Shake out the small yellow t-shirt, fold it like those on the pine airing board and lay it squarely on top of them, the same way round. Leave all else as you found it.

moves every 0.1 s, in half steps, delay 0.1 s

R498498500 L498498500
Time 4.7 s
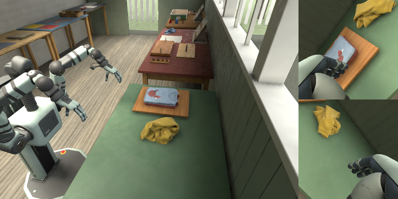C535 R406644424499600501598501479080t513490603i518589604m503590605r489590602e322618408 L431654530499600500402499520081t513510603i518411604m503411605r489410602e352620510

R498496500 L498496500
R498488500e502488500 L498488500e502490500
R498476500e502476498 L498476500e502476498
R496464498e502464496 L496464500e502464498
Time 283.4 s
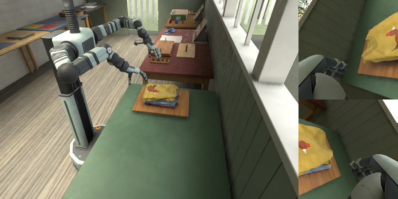C535 R476637493517598496595485528080t513490603i518589604m503589605r489590602e404592436 L502638592517598496433515573081t513511603i517411604m504411605r489410602e434588665

R486486479500492500500 L487484509502506500500
R488488483498494500500 L489486509500504500500
R489490487498496500500 L491488507500504500500
R493494493 L494492503
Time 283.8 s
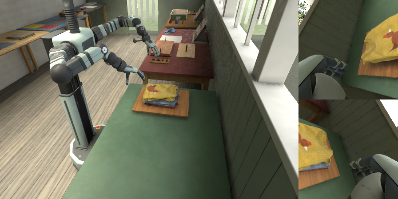C535 R473634489517598496593485533080t513490603i518589604m503589605r489590602e398591433 L499634594517598496436514576081t513511603i517411604m504411605r489410602e432588666

R496498498500498500500
R498498500
hold
hold
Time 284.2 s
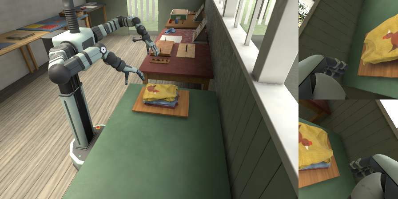C535 R473633488517598496593485534080t513490603i518589604m503589605r489590602e396591433 L499633594517598496437514577081t513511603i517411604m504411605r489410602e432587666

hold
hold
hold
hold
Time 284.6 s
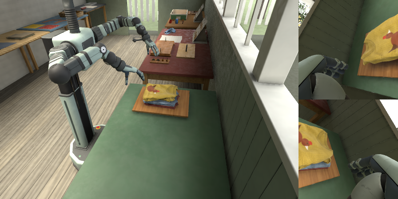C535 R473633488517598496593485534080t513490603i518589604m503589605r489590602e396591433 L499633594517598496437514577081t513511603i517411604m504411605r489410602e432587666

hold
hold
hold
hold
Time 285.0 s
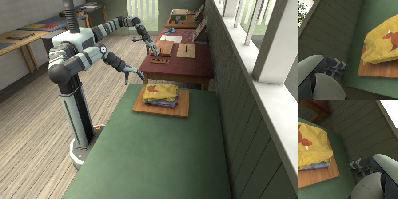C535 R473633488517598496593485534080t513490603i518589604m503589605r489590602e396591433 L499633594517598496437514577081t513511603i517411604m504411605r489410602e432587666

done
